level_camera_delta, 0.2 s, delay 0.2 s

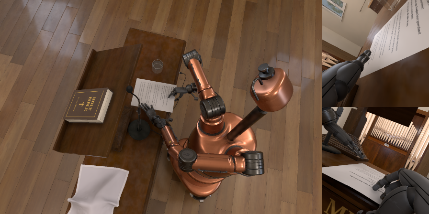R 204 1712 759, -54 74 -40, -84 -51 18, 28, tips 13 12 105, 12 69 105, 5 37 63, -8 34 55. L 44 1706 628, -22 96 16, 51 25 -82, 24, tips 47 -87 62, 22 -118 85, 3 -129 86, -15 -122 81. Camera 2467, 7 93 37, 100 -7 0

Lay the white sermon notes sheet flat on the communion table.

R501504500500500498485t500499500i501485498m500500500r500500500 L477517536500500500501t499500500i501498497
